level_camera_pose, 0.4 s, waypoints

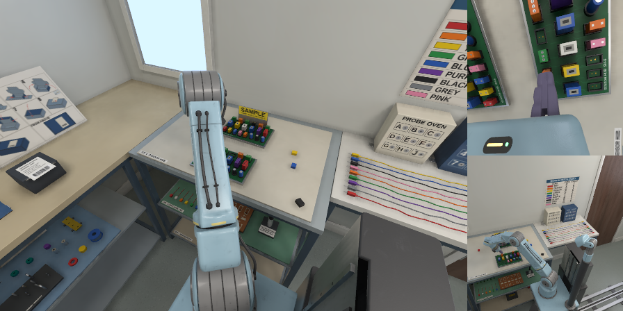R -69 549 680, 44 87 -22, -44 0 -90, 0. Base. Head -63 43. Camera 626, 0 68 73, 100 0 0
R483637420544587478456500410000 B500500500 E500500

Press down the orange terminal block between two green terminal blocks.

R483641420544587478456500410000 E504499
